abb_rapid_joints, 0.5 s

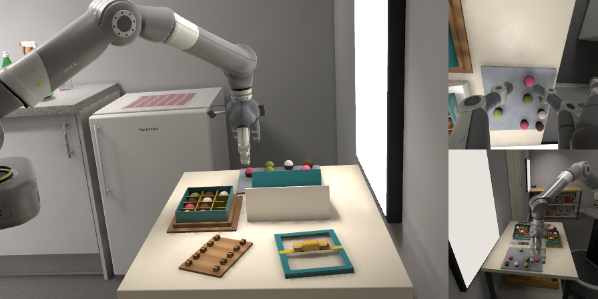R joints -7 55 11 63 -27 71 -64, 753 174 81, 2 6 -100, 48 87 6, 40, tips 0 -33 176, 30 125 157, 0 31 178, -30 121 160. Torso joints 685. Base. Camera 167 -1112 515, 36 89 -28, 91 -40 -9
MoveAbsJ [-7.0,54.7,11.2,63.4,-26.8,71.1,-64.1], vmax, fine, tool0;
g_MoveTo 40.2;
Set_thumb [0.0,-33.0,176.3];
Set_index [30.3,124.9,156.6];
Set_middle [0.0,30.5,177.7];
Set_ring [-30.3,121.0,160.3];
Set_torso [685.2];
Set_base [0.0,0.0,0.0];

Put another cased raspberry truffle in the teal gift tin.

MoveAbsJ [-8.1,58.2,11.3,59.1,-26.7,71.1,-63.7], vmax, fine, tool0;
g_MoveTo 40.7;
Set_thumb [0.0,-33.2,176.2];
Set_index [30.3,125.8,156.0];
Set_middle [0.0,30.3,177.8];
Set_ring [-30.3,125.5,155.9];
Set_base [0.1,0.0,0.0];
